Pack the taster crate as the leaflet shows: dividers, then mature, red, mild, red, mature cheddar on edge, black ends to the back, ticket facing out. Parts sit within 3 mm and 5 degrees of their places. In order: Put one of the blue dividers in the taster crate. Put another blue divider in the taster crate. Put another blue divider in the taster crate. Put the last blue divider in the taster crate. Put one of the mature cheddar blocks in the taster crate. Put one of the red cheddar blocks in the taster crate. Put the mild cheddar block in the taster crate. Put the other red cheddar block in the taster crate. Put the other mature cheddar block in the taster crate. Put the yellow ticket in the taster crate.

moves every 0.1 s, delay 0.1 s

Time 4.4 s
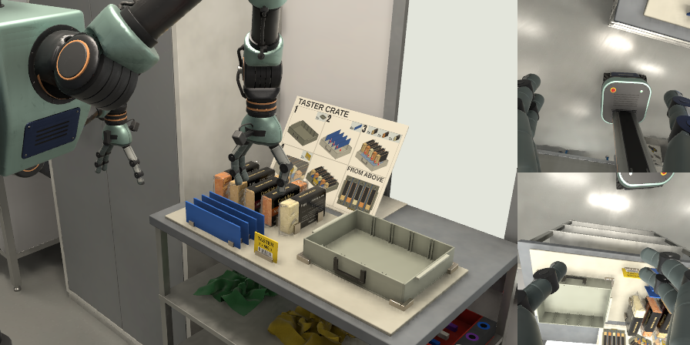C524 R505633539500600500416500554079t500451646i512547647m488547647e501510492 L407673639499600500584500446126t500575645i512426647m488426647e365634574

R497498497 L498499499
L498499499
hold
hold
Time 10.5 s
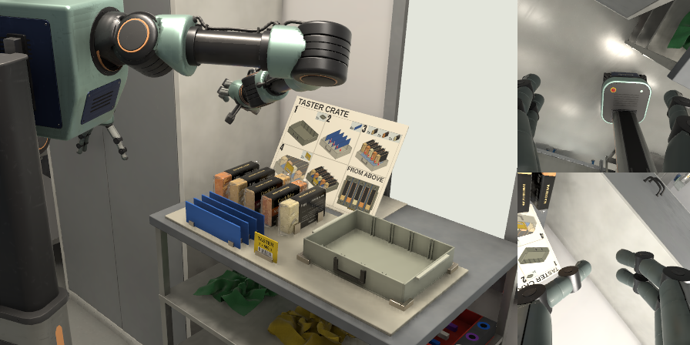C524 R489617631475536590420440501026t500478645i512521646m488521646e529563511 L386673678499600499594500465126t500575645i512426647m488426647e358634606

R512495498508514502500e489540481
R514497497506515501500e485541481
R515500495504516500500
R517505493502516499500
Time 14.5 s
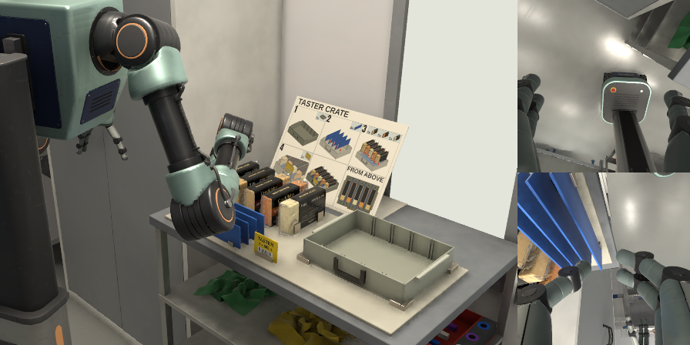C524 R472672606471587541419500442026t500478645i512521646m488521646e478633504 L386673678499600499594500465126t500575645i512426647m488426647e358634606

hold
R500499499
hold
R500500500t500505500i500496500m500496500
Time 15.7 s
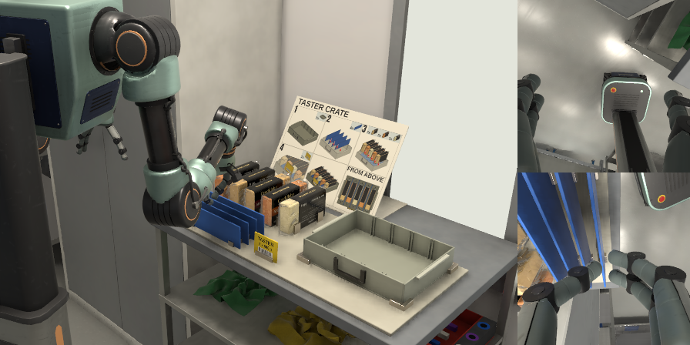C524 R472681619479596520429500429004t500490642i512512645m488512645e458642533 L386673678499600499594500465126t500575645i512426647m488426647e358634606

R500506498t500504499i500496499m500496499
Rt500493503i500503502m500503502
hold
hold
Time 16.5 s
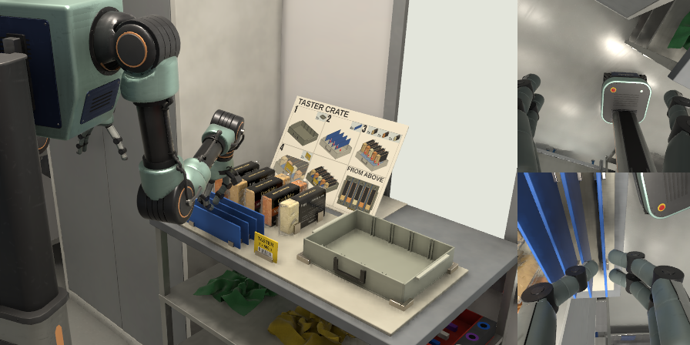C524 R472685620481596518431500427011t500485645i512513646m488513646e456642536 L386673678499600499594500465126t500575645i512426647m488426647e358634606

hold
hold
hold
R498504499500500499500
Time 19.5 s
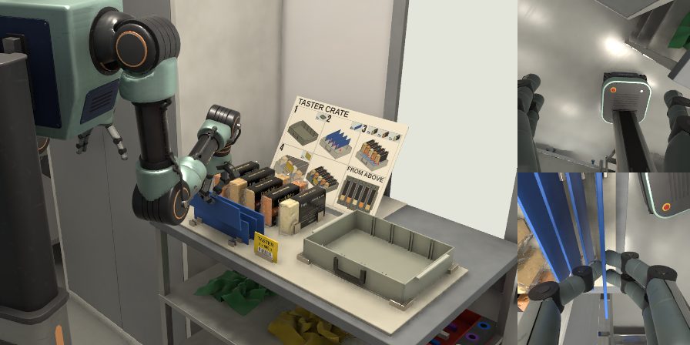C524 R473678620485597521430504429000t500492644i512507646m488507646e455642535 L386673678499600499594500465126t500575645i512426647m488426647e358634606

R547476479499508501500
R552486477499509501500
R555493475499510500500
R555497475499510500500
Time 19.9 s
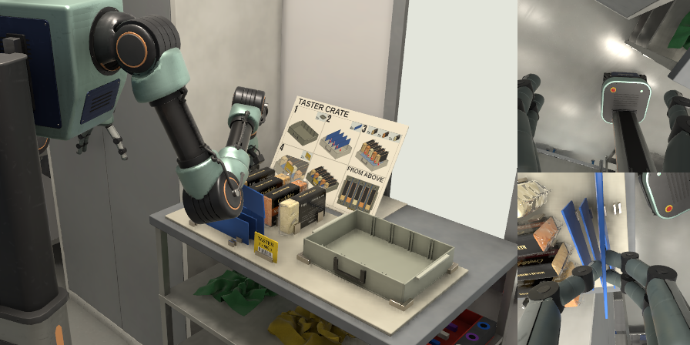C524 R489667613487597521423503436000t500492644i512507646m488507646e485635525 L386673678499600499594500465126t500575645i512426647m488426647e358634606

R556499475500511501500
R557501475500512501500
R557502475499515500500
R558503474499519500500
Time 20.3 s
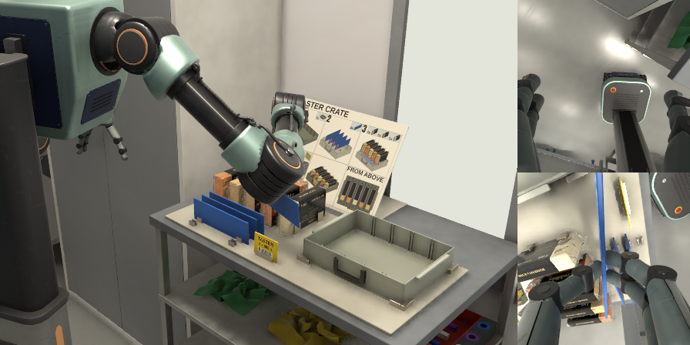C524 R516667601489597522412501452000t500492644i512507646m488507646e511611510 L386673677499600499594500465126t500575645i512426647m488426647e358634606

R556504475499522501500
R557503475499526501500
R557503475499528501500
R557503474499529501500
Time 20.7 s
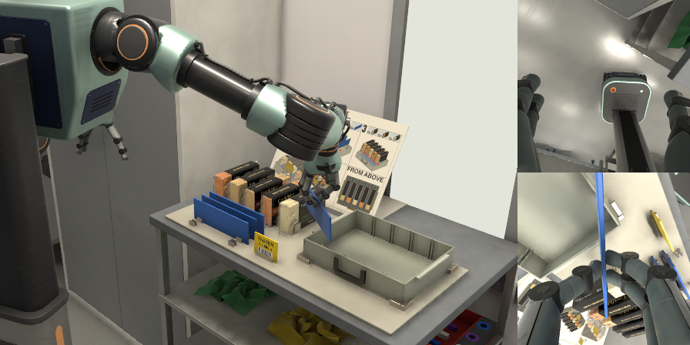C524 R542669591495597523402499483000t500492644i512507646m488507646e522589504 L386673678499600499594500465126t500575645i512426647m488426647e358634606

R555503475499529502500
R557504474499531502500
R556504475499531502500
R554504475499530501500
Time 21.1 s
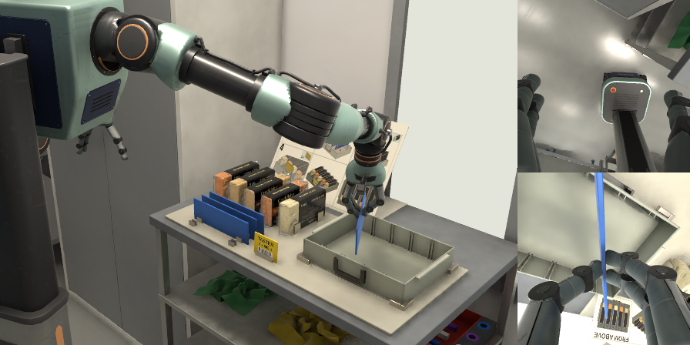C524 R565671582501597522402496521000t500492644i512507646m488507646e523587506 L386673678499600499594500465126t500575645i512426647m488426647e358634606

R546503479500526501500
R537502483500522501500
R523501489499514500500
R511500494499508499500
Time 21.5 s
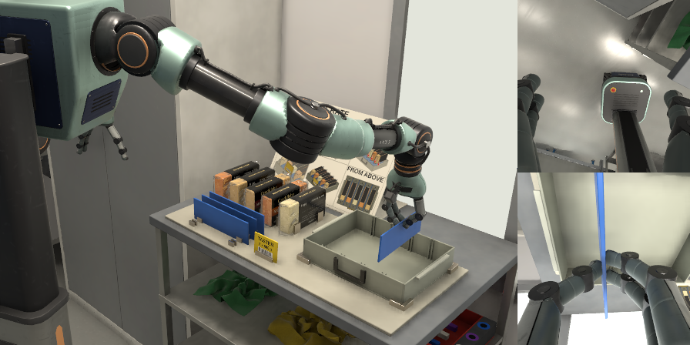C524 R590673571507598520422493563000t500492644i512507646m488507646e522596514 L386673678499600499594500465126t500575645i512426647m488426647e358634606

R504499497
hold
hold
hold
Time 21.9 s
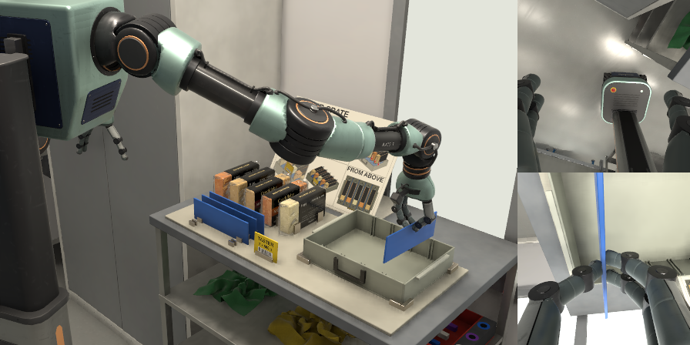C524 R593673570509598519427494568000t500492644i512507646m488507646e522597516 L386673678499600499594500465126t500575645i512426647m488426647e358634606

hold
hold
R497498500
R496498500
hold
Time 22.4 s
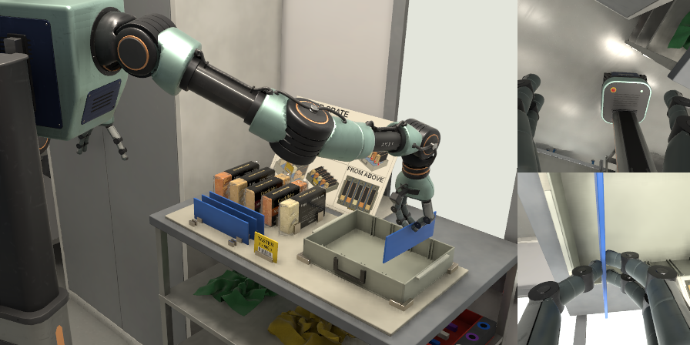C524 R593673570509598519427494568000t500492644i512507646m488507646e522597516 L386673678499600499594500465126t500575645i512426647m488426647e358634606

hold
R501503499501500501500t500523487m500479489
R502508501502500502500
R500511502
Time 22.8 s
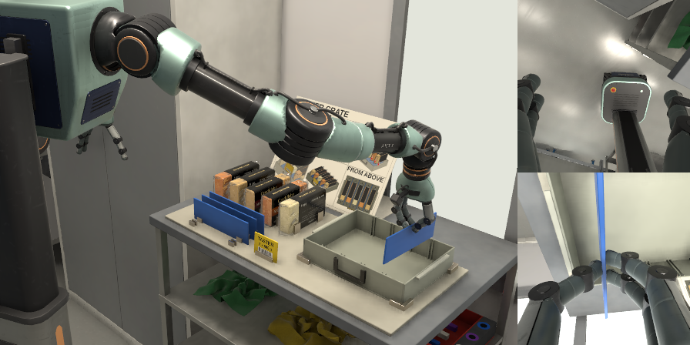C524 R593675570508598520427492568000t500492644i512507646m488507646e522598517 L386673677499600500594500465126t500575645i512426647m488426647e358634606

R499511500
R499507500
R500503501
R500502501
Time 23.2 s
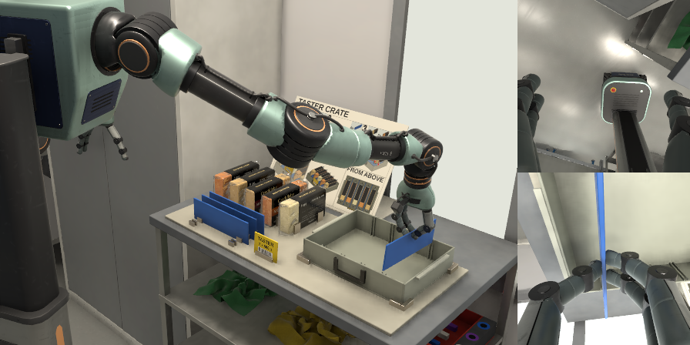C524 R594679571507598520427491568000t500492644i512507646m488507646e521601522 L386673678499600499594500465126t500575645i512426647m488426647e358634606

R500501501
R499502499502500498500
R497503498503500497500
R496504496503500497500
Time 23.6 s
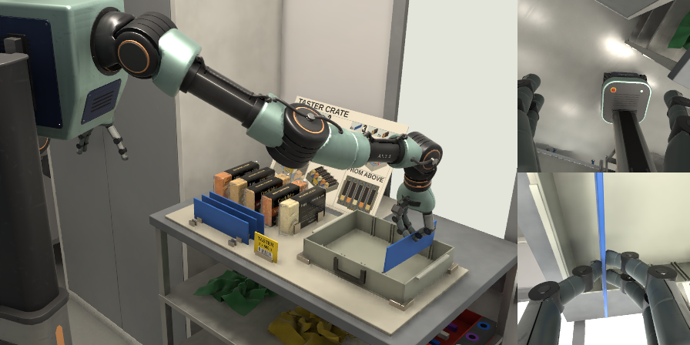C524 R594681571508597521427491568000t500492644i512507646m488507646e521602523 L386673678499600499594500465126t500575645i512426647m488426647e358634606

R496506496503500497500
R496509497
R497512499
R498515499
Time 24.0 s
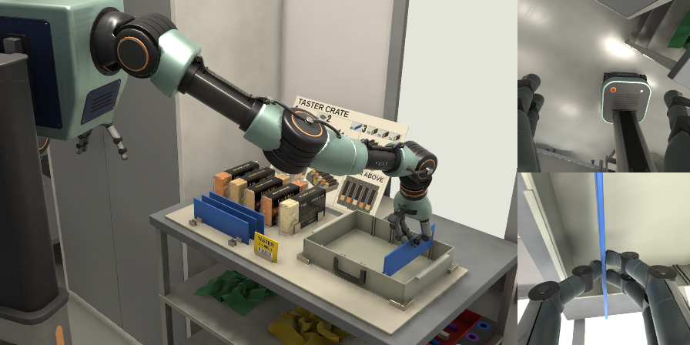C524 R593685570512596525427491567000t500492644i512507646m488507646e520603519 L386673677499600499594500465126t500575645i512426647m488426647e358634606

R498516499
R498513499
R498510499
R498506499
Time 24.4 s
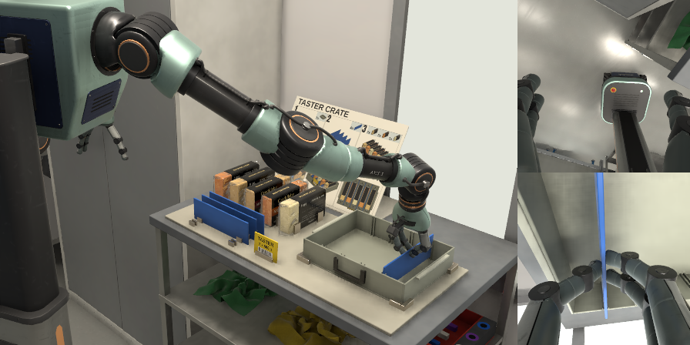C524 R593692570511596525427491567000t500492644i512507646m488507646e518606525 L386673678499600499594500465126t500575645i512426647m488426647e358634606

R498503499
R498501499
hold
hold
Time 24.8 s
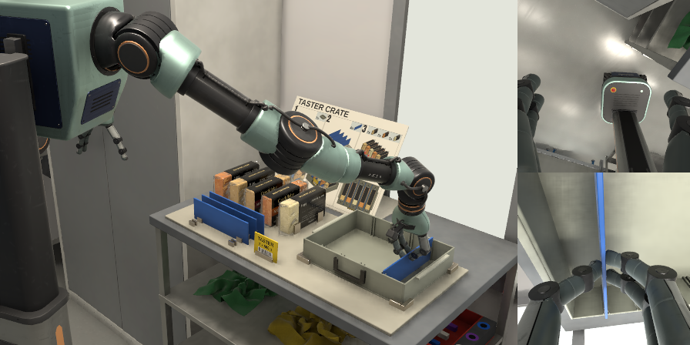C524 R593694570512596525427491567000t500492644i512507646m488507646e518607527 L386673678499600499594500465126t500575645i512426647m488426647e358634606

R498499499t500517491i500485493m500484492
R498498499t500506497i500495498m500494498
Rt500499500i500501500m500501500
R498496499t500498500i500502500m500502500
R499490499t500497500i500503500m500503500
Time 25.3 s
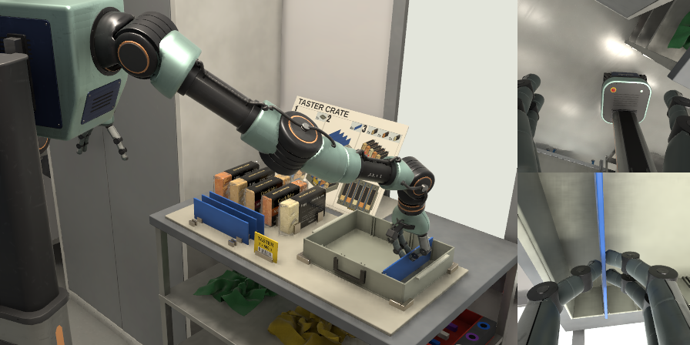C524 R593693570512596525427491567001t500490645i512509646m488509647e518607527 L386673678499600499594500465126t500575645i512426647m488426647e358634606

R497483499500499500500i500503500m500503500
R488474504500496499500
R476470510500491499500t500499500i500502500m500502500
R461475517500485500500t500498500i500502500m500502500
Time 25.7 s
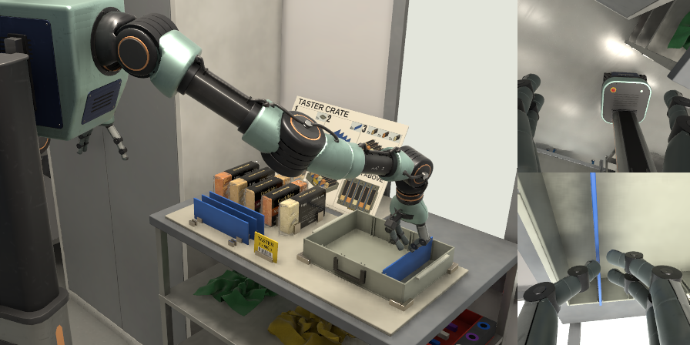C524 R592687571512596525425492566006t500488645i512511646m488511647e519605519 L386673678499600499594500465126t500575645i512426647m488426647e358634606

R449484523500481500500t500498501
R443491526500479500500
R443495527500478500500m500501500
R443498527500478499500t500499500
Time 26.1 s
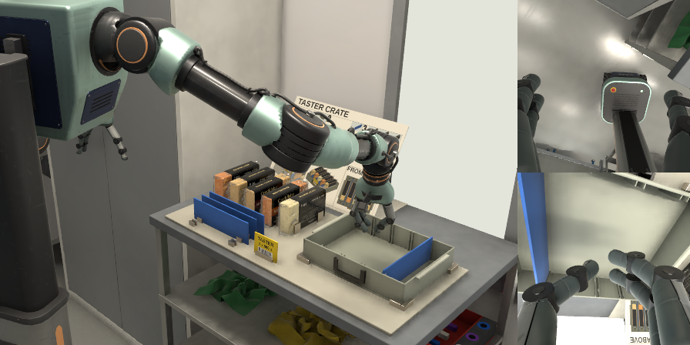C524 R572680580506596526410493544010t500486645i512513646m488513647e520598507 L386673677499600499594500465126t500575645i512426647m488426647e358634606

R442500526500478499500
R442501527500478499500
R444501526500478499500
R442502527500478500500
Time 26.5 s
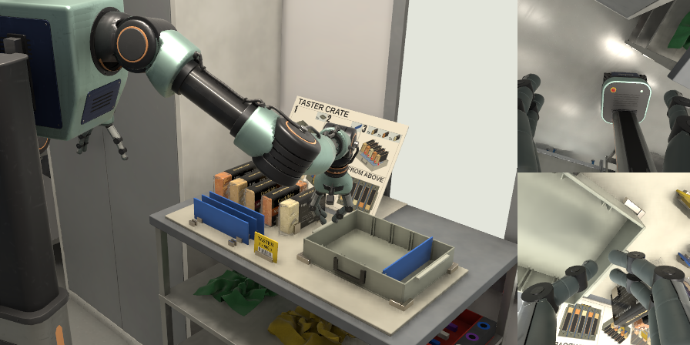C524 R544681594498596527400496509011t500485645i512513646m488514647e516604506 L386673678499600499594500465126t500575645i512426647m488426647e358634606

R442502527500478499500
R442502528500478499500
R443502527500478499500
R443503526500479499500
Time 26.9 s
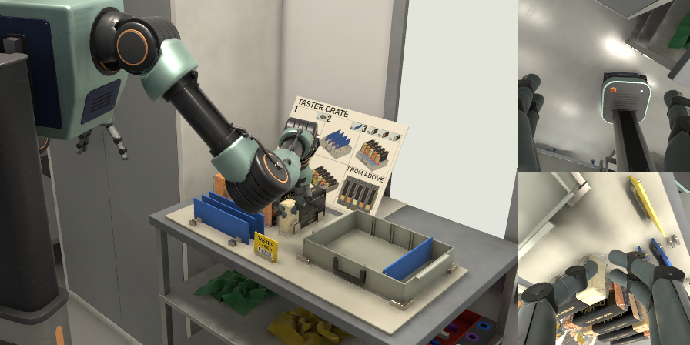C524 R519682605491597524403497476011t500485645i512513646m488514647e503621513 L386673678499600499594501465126t500575645i512426647m488426647e358634606

R443503526500479499500
R443502527501479499500
R444502526501479499500
R449502523500480499500
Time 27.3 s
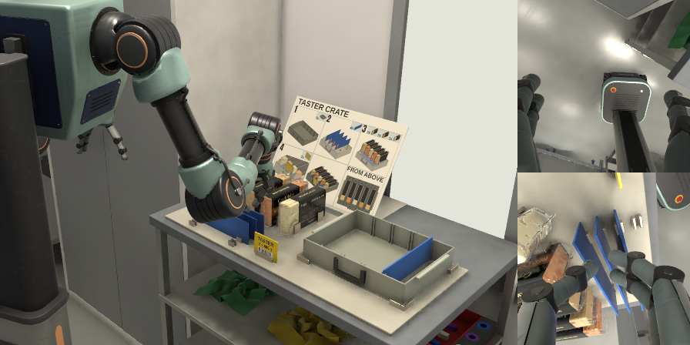C524 R495684617485597521416499446011t500485645i512513646m488514647e482637528 L386673678499600499594500465126t500575645i512426647m488426647e358634606

R455502521500483499500
R468501515501488500500
R479501508501492500500
R491500503
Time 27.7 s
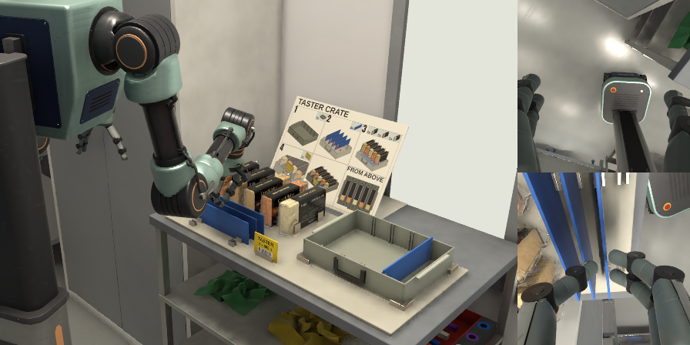C524 R478685625481597518430500429011t500485645i512513646m488514647e463641540 L385673678499600499594500465126t500575645i512426647m488426647e358634606

R497499500500499500500
R500499499
hold
hold
hold
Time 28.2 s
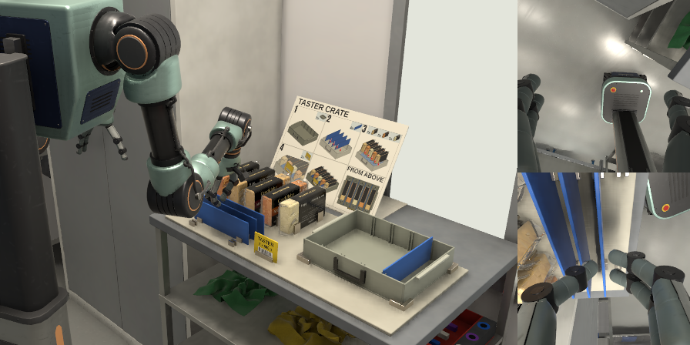C524 R476685626481597518431500427011t500485645i512513646m488514647e460641542 L386673678499600499594500465126t500575645i512426647m488426647e358634606

hold
R501500498
hold
hold
hold
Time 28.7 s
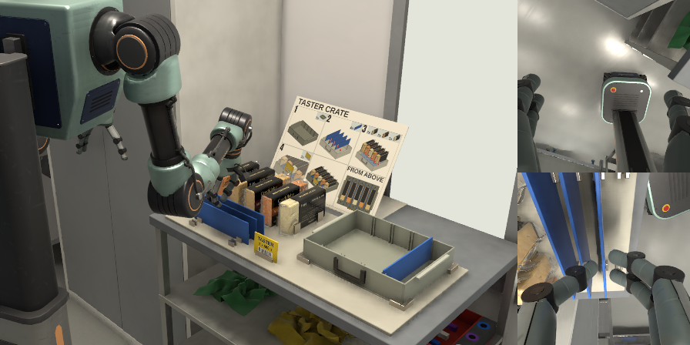C524 R477685626481597518431500427011t500485645i512513646m488514647e460641541 L386673678499600499594500465126t500575645i512426647m488426647e358634606

R499504499501501499500
R499509499502501498500
R498515499502501498500
R498518499
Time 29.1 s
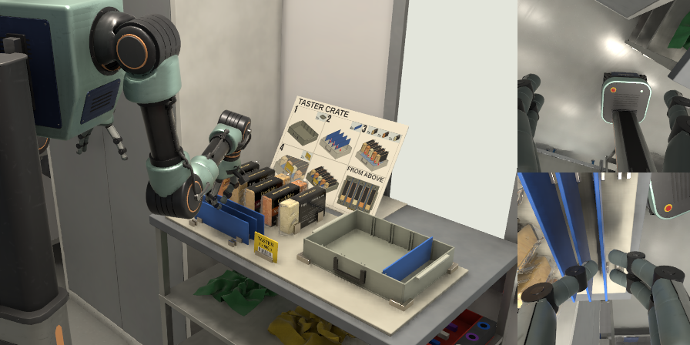C524 R477687626483597519431502428011t500485645i512513646m488514647e459642540 L386673678499600499594500465126t500575645i512426647m488426647e358634606

R499515499501500499500
R500510499
R500505499
hold
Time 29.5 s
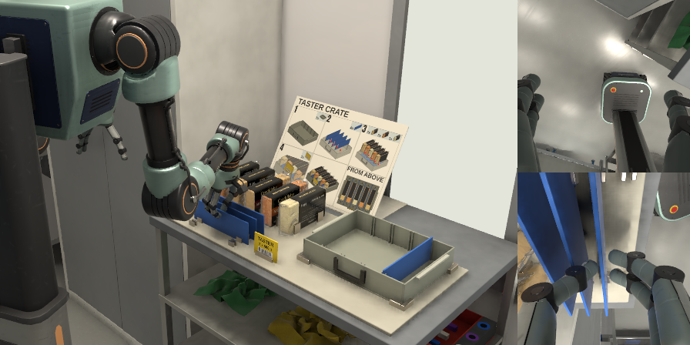C524 R476694626484597520430504428011t500485645i512513646m488514647e458642539 L386673678499600499594500465126t500575645i512426647m488426647e358634606

hold
hold
Rt500505500i500496500m500495500
hold
Rt500505500i500496500m500495500
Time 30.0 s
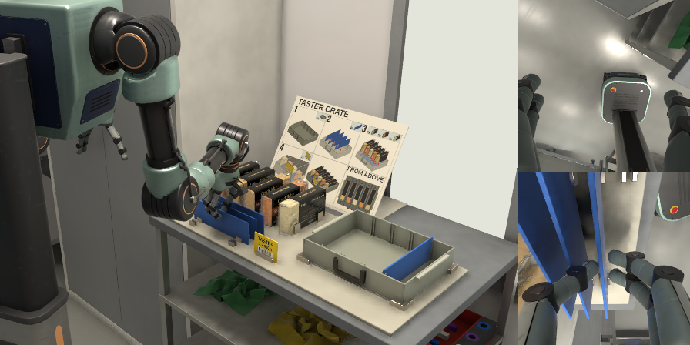C524 R476694626484597521430504428007t500487645i512512646m488512647e458642539 L386673678499600499594500465126t500575645i512426647m488426647e358634606

Rt500505500i500496500m500495500
Rt500503500i500496500m500495500
Rt500499500i500498500m500500499
Rt500510495i500493497m500492496
Rt500521488i500487493m500485492
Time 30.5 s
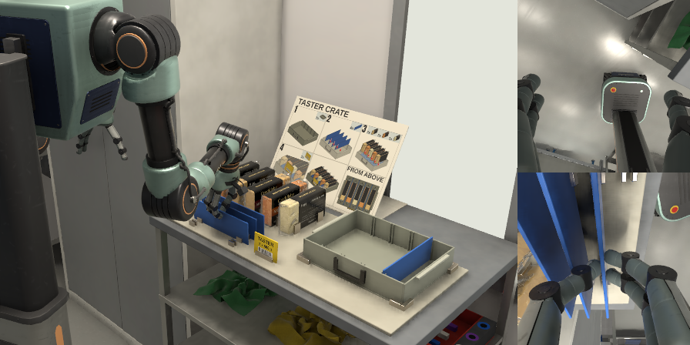C524 R476694626484597521430504428002t500490646i512508647m488508647e458642539 L386673678499600499594500465126t500575645i512426647m488426647e358634606

Rt500528483i500481489m500479489
Rt500526485i500481490
Rt500525485
hold
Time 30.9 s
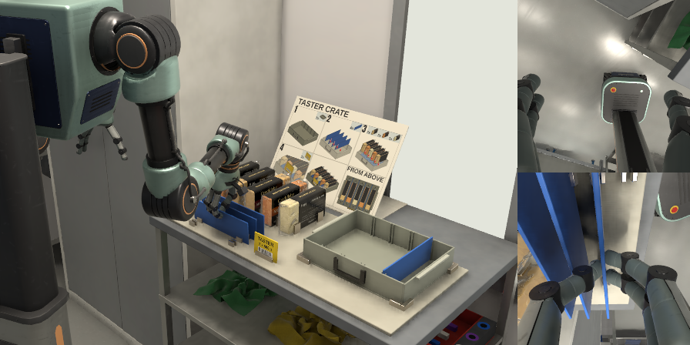C524 R476694626484597520430504428000t500492645i512507646m488508646e458642539 L386673678499600499594500465126t500575645i512426647m488426647e358634606

R500495499
R500488499
R500474499
R500458499
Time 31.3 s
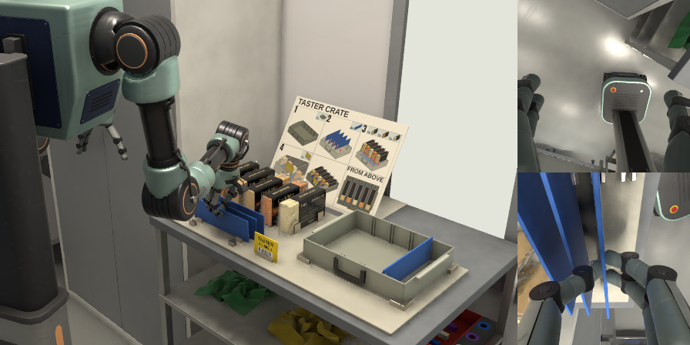C524 R476693626484597521430504428000t500492645i512507646m488508646e458642539 L386673678499600499594500465126t500575645i512426647m488426647e358634606

R506451496500503500500
R517452491499508500500
R532462485499514501500
R547476479499519501500
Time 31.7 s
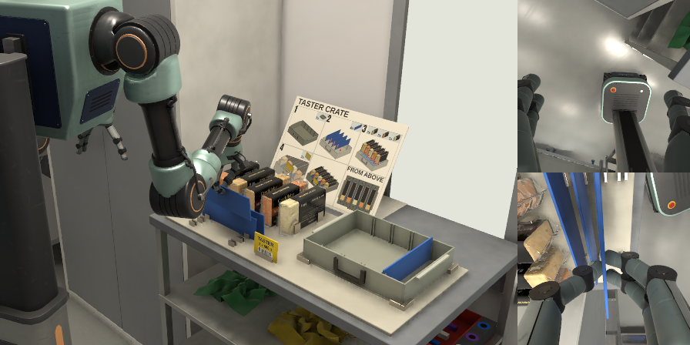C524 R480673624486597521426504432000t500492645i512507646m488507646e464641540 L385673678499600499594500465126t500575645i512426647m488426647e358634606

R555488475498523502500
R558495473498524502500
R557499474499524501500
R557500474499525501500
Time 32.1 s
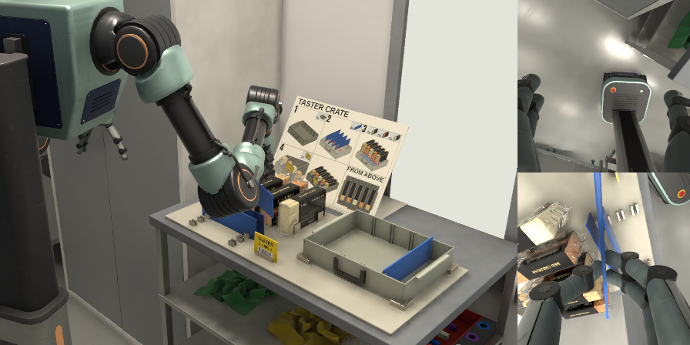C524 R503667614491597523409501459000t500492645i512507646m488507646e492632526 L386673678499600499594500465126t500575645i512426647m488426647e358634606

R557500474499525501500
R557500474499525502500
R558500474499525502500
R558500474499524501500
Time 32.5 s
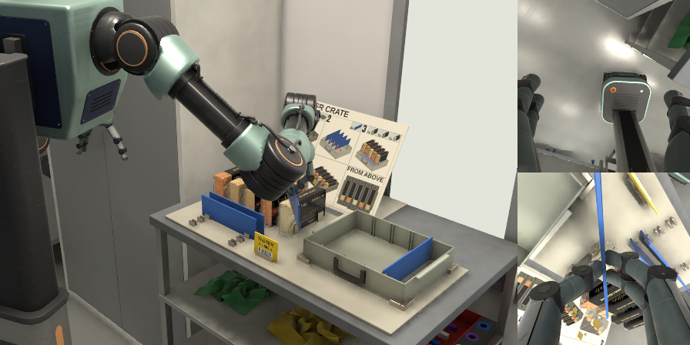C524 R525667605497597523400499490000t500493645i512507646m488507646e512612512 L386673678499600499594500465126t500575645i512426647m488426647e358634606

R558500473499524501500
R555500474500524501500
R557500474500525501500
R554501475500524502500
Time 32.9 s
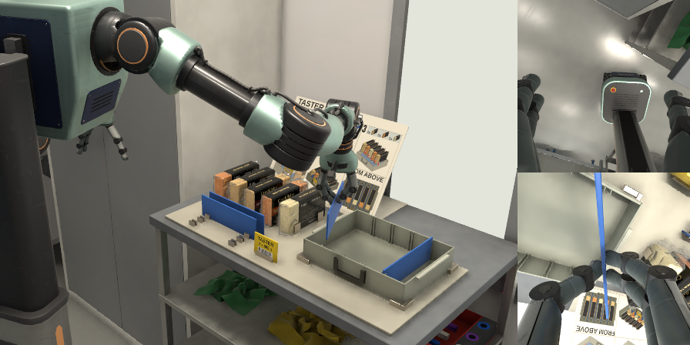C524 R554668593503598522405496532000t500493645i512507646m488507646e521596508 L386673678499600499594500465126t500575645i512426647m488426647e358634606

R552503476500522501500
R546506479500520501500
R533509485499515501500
R518510491499509500500
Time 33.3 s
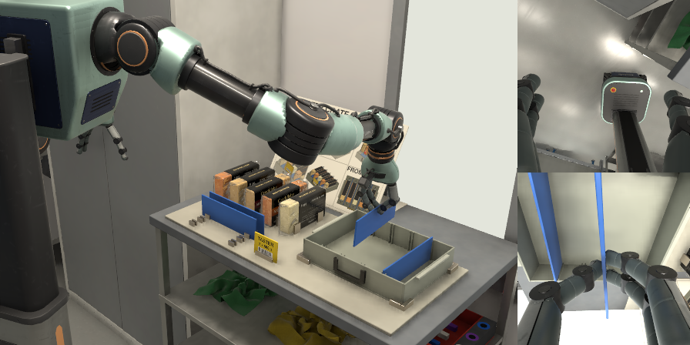C524 R577670583507598521421493561000t500493645i512507646m488507646e522596512 L386673678499600499594500465126t500575645i512426647m488426647e358634606

R506508495
R501503497500501499500
R498499499
R498498500500500499500
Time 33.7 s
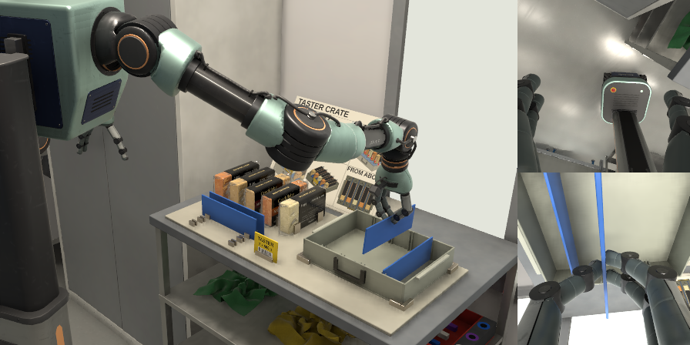C524 R583674580508598519427493568000t500493645i512507646m488507646e521600515 L386673678499600499594500465126t500575645i512426647m488426647e358634606

hold
hold
R498498499
R498499499
R498502499499501499500
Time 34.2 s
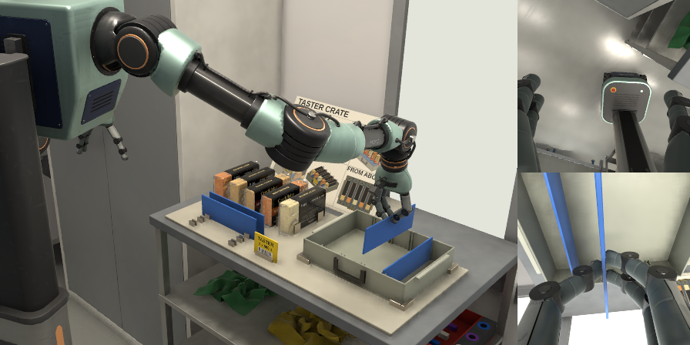C524 R583674580509598519427493568000t500493645i512507646m488507646e521600515 L386673678499600499594500465126t500575645i512426647m488426647e358634606

R497506500
R498509500499501499500
R499510500
R499508500
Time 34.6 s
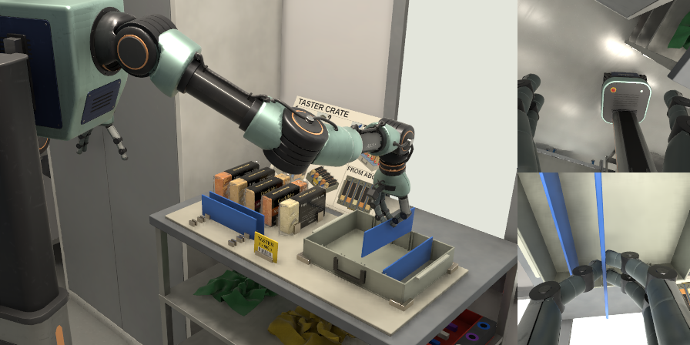C524 R582676580510598518427494569000t500493645i512507646m488507646e520603517 L386673678499600499594500465126t500575645i512426647m488426647e358634606

R500504501
R500501501500499499500
R500501501501500499500
R500502499502500498500
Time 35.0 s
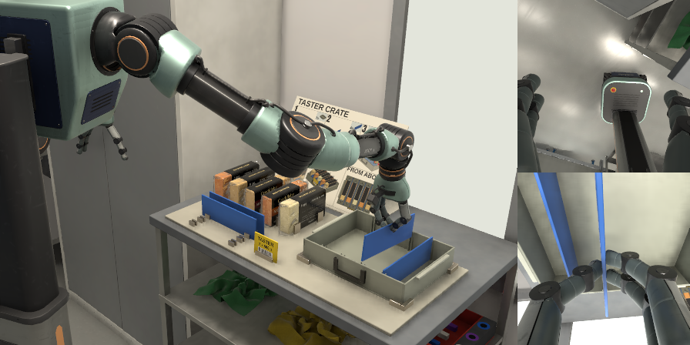C524 R583680581510598518427495569000t500493645i512507646m488507646e519605519 L386673678499600499594500465126t500575645i512426647m488426647e358634606

R498503499503500497500t500524486i500481490
R497505498503500496500
R497507498503500497500
R497510497
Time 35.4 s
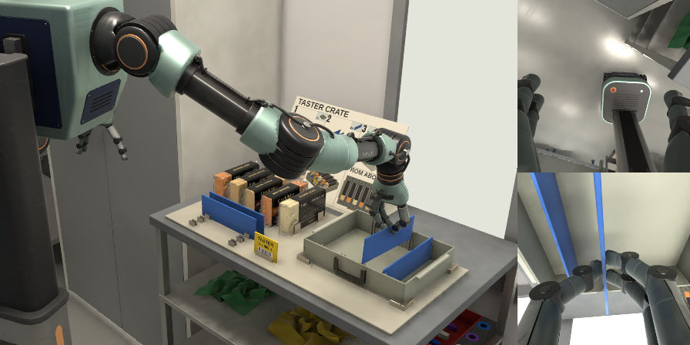C524 R583682581514597521427496569000t500492645i512507646m488508646e518605516 L386673678499600499594500465126t500575645i512426647m488426647e358634606

R497513498
R497516498
R498516499
R498517497
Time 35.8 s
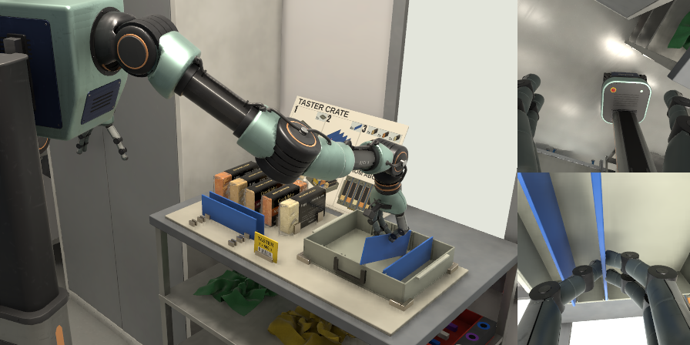C524 R582687580514596522427495568000t500493645i512507645m488508646e516607517 L386673678499600499594500465126t500575645i512426647m488426647e358634606

R498521497
R498523497
R499522496
R500514496
